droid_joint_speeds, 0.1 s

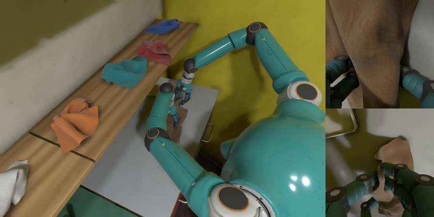R joints 118 65 -115 98 106 -47 -138, 546 -201 905, 18 15 -97, -97 -10 -20, 0, tips 0 -8 146, 12 9 147, -12 9 148. L joints 94 10 -66 53 -105 86 69, 530 -96 837, 0 -4 -100, 99 14 0, 27, tips 0 20 146, 12 -30 147, -12 -18 147. Torso joints 453. Base. Camera 50 418 1659, 50 -49 -71, -75 -66 -7

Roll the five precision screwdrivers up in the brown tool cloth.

[0.00, 0.00, 0.00, 0.00, 0.00, 0.00, 0.00, 1.00, 0.000, 0.000, 0.000, 0.000, 0.000, 0.000, 0.000, 0.000, 0.000, 0.00, 0.00, 0.00, 0.00, 0.00, 0.00, 0.00, 0.87, 0.000, -0.016, 0.001, 0.000, 0.013, 0.000, 0.000, 0.009, -0.003, 0.000, 0.000, 0.000, 0.00]
